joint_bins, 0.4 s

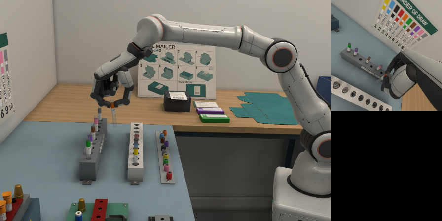R joints -17 28 59 -15 67 -25, 754 247 149, -3 -2 -100, 92 39 -3, 0, tips 25 51 154, 26 79 156, 9 62 95, -14 58 84, -30 58 76. Torso joints 337. Camera 268 1183 514, 29 -90 -33, -95 -32 6

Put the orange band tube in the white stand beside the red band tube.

113 105 166 116 128 146 0 128 128 128 128 128 128 128 129 125 127 130 126 128 129 126 128
